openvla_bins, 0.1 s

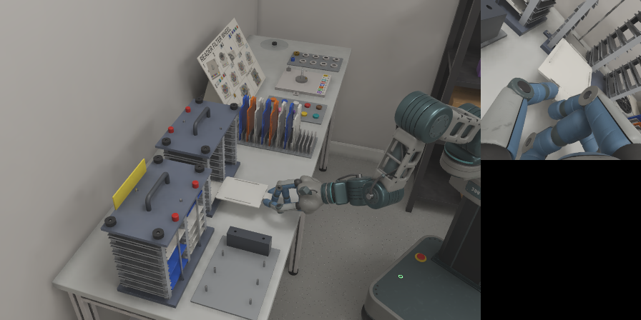R 90 111 1299, -89 11 44, 30 -58 76, 22, tips 0 -18 159, -9 0 142, 0 23 156, 23 0 99. Base. Camera 951, 1 -79 -62

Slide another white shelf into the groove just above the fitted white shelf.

125 128 129 128 128 128 12 128 128 128 128 128 128 128 128 128 128 128 128 128 128 128
